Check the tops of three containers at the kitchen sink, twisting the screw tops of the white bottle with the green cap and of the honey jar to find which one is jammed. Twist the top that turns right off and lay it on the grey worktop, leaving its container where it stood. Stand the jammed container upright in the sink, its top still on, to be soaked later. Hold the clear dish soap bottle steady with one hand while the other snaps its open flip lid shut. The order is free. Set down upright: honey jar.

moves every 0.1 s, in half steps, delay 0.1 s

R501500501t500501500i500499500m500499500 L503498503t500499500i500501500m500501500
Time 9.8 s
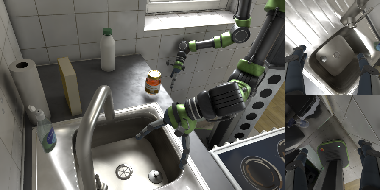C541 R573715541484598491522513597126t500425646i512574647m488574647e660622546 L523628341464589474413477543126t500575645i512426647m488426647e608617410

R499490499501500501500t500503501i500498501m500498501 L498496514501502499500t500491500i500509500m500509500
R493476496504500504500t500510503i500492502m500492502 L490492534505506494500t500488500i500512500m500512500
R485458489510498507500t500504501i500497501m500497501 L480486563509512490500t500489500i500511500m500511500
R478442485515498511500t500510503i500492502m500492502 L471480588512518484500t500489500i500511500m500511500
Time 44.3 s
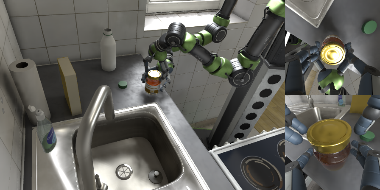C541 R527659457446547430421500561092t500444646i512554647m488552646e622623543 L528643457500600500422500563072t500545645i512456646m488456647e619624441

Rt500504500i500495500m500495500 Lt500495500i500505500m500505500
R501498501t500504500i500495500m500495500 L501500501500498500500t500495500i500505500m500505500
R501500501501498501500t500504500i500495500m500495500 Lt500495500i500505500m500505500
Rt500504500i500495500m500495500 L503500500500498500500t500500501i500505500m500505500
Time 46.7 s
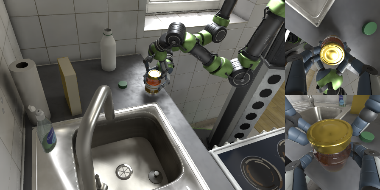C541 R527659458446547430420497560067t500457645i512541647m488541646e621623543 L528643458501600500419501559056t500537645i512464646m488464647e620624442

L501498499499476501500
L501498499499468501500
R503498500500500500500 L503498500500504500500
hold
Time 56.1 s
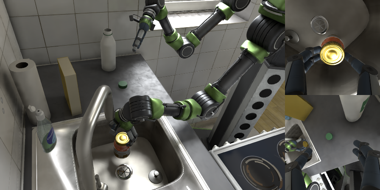C541 R504623485466589470509535593106t500438645i512561647m488561646e578646533 L494680389500600501417500556056t500537645i512464646m488464646e582652416

L501506501
L501506501
L501506501
L504506501
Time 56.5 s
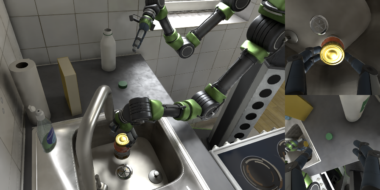C541 R504624485466589470509535593106t500438645i512561647m488561646e578646533 L493682389500600501417500556056t500537645i512464646m488464646e582652416

L504506501
L503506503
L503494503
hold
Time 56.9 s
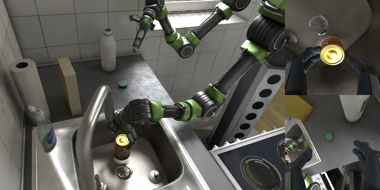C541 R504623485466589470509535593106t500438645i512561647m488561646e578646533 L493683389500600500417500556056t500537645i512465646m488464646e582652416

hold
hold
hold
hold
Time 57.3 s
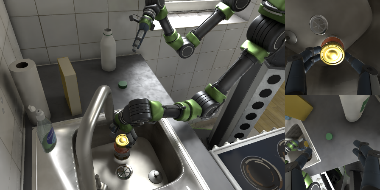C541 R504624484466589470509535593106t500438645i512561647m488561646e578646533 L494683389500600501417500556056t500537645i512465646m488464646e582652416

L503496503t500478495i500518496m500518496
Lt500490499i500508499m500508499
Lt500501500i500499500m500499500
Lt500502500i500498500m500498500
Lt500502500i500497500m500497500
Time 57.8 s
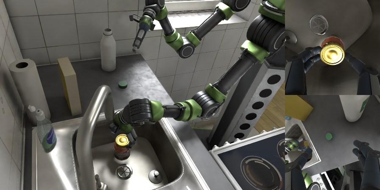C541 R504623485466589470509535593106t500438645i512561647m488561646e578646533 L494683389500600500417500556060t500540645i512463646m488462646e582652416

Lt500503500i500496500m500496500
Lt500509500i500490500m500491500
Lt500518500i500483500m500484500
Lt500523500i500478500m500478500
Lt500524500i500479501m500479501
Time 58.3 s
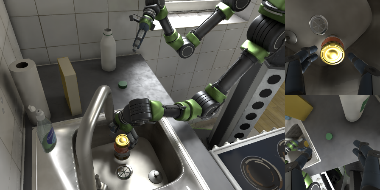C541 R504624485466589470509535593106t500438645i512561647m488561646e578646533 L494683389500600500417500556093t500556646i512446647m488447647e582652416

hold
Lt500509499i500489499m500489499
Li500494499m500494499
Lt500501500
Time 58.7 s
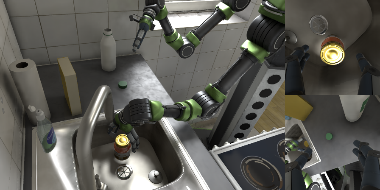C541 R504624485466589470509535593106t500438645i512561647m488561646e578646533 L494683389500600501417500556125t500572645i512431647m488431647e582652416

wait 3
L501482501
L501458501
L494430500495502506500
L484410496491506513500
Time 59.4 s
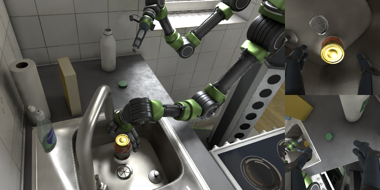C541 R504624485466589470509535593106t500438645i512561647m488561646e578646533 L493680389500600500417500556126t500573646i512428646m488428647e581651416

L470412494484512521500
L457426491480518528500
L449442491476520532500
L446450488475522534500
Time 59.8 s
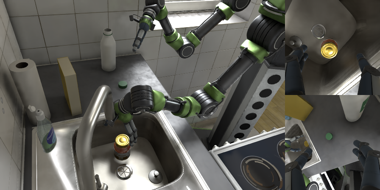C541 R504623485466589470509535593106t500438645i512561647m488561646e578646533 L488667387488599492422495562126t500573646i512428646m488428647e579649415

L446454488473522535500
L446454488472522537500
L444456490473522538500
L444456487473522538500
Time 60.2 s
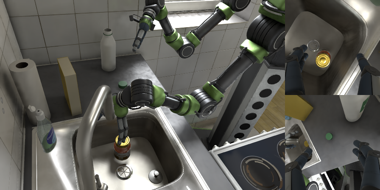C541 R504624485466589470509535593106t500438645i512561647m488561646e578646533 L479660385470594482430491571126t500573646i512428646m488428647e578649416

L444454487475522537500
L444454487472522537500
L444456487472522537500
L444456487472522537500
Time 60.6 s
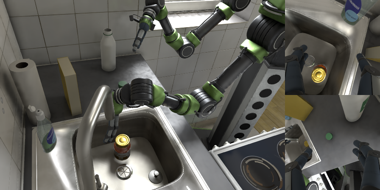C541 R504623485466589470509535593106t500438645i512561647m488561646e578646533 L468652382447580473443489582126t500573646i512428646m488428647e578649415

L444456487473522535500
L444454484475522537500
L446456486475522537500
L446456486475522537500
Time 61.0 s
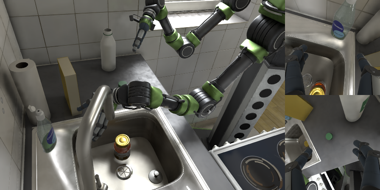C541 R504623485466589470509535593106t500438645i512561647m488561646e578646533 L458645380428563470456492589126t500573646i512428646m488428647e576647414

L450460487475520534500
L454464488477518531500
L463470490481514526500
L471476493485512519500
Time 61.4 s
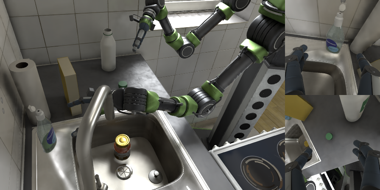C541 R504623485466589470509535593106t500438645i512561647m488561646e578646533 L449639377415545472467497594126t500573646i512428646m488428647e574645412

L481482497491508513500
hold
hold
hold
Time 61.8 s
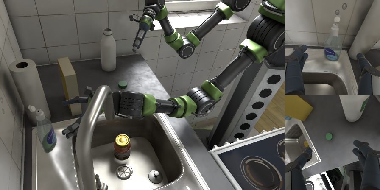C541 R504624485466589470509535593106t500438645i512561647m488561646e578646533 L445636376411538474471500596126t500573646i512428646m488428647e573644411

hold
L486512498t500494500i500506500m500506500
L466528493t500488500i500512500m500512500
L446542488t500489500i500512500m500512500
L434550486t500496500i500501500m500501500
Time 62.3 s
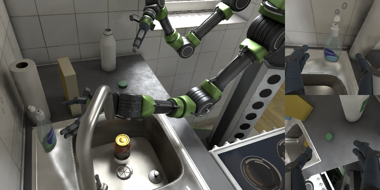C541 R504623485466589470509535593106t500438645i512561647m488561646e578646533 L443638376411537474472500596116t500567646i512434647m488434647e572642411

L431554483t500493501i500505501m500505501
L434552483t500498500i500503500m500503500
L444544487499500499500t500495501i500505501m500505501
L459532492t500486501i500511501m500511501
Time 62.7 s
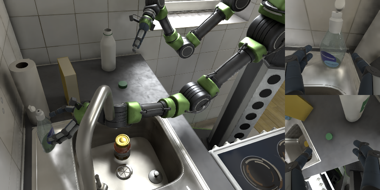C541 R504624485466589470509535593106t500438645i512561647m488561646e578646533 L432647373411537474472500596101t500559646i512441647m488441647e564634408

L476518497t500499500i500501500m500501500
Lt500492500i500507500m500507500
L499500501t500507499i500495499m500495499
Lt500505499i500496499m500496499
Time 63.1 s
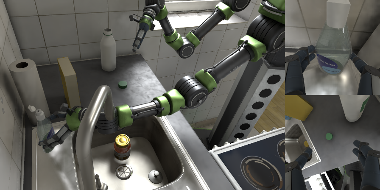C541 R504624485466589470509535593106t500438645i512561647m488561646e578646533 L426652371411538474472500596089t500553647i512447648m488447648e559626406

hold
Lt500503499
Lt500497500i500504500m500504500
Lt500497500
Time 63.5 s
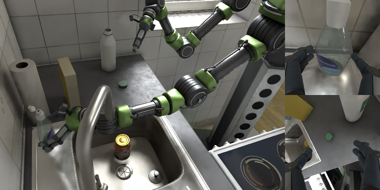C541 R504624485466589470509535593106t500438645i512561647m488561646e578646533 L426652371411538474472500596096t500557646i512444647m488444647e559625406

L504496504501500501500t500496500
Lt500497500i500504500m500504500
Lt500496500i500504500m500504500
L504496501501498501500t500496500i500504500m500504500
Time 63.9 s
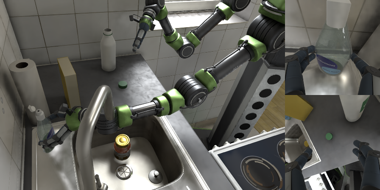C541 R504623485466589470509535593106t500438645i512561647m488561646e578646533 L426652371411537474472500596088t500553646i512448647m488449647e559625406

Lt500496500i500505500m500504500
Lt500496500m500504500
Lt500496500i500505500m500504500
Lt500496500i500505500m500504500
